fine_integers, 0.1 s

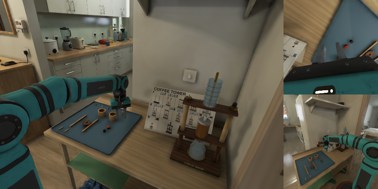R 550 -225 141, -1 -3 -100, -33 94 -3, 33. Base. Camera -217 -338 676, 90 -1 -44, 1 -100 4
54974,-22484,14083,5235,-30784,460,3306,0,0,0

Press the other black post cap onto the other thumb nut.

55747,-17080,10101,5394,-30895,120,3306,-4,13,0
